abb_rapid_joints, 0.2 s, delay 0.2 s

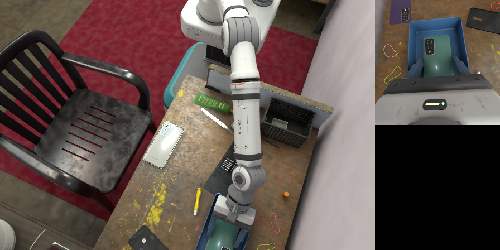R joints -28 67 52 -37 28 -127, 848 340 23, 65 2 -76, 3 -100 0, 75. Torso joints 409. Camera 974 274 984, -39 -17 -90, -41 91 1
MoveAbsJ [-27.6,67.5,51.9,-36.9,28.0,-126.5], vmax, fine, tool0;
g_MoveTo 75.3;
Set_torso [408.7];

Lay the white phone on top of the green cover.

MoveAbsJ [-27.5,67.4,51.9,-36.8,28.0,-126.6], vmax, fine, tool0;
g_MoveTo 90.3;
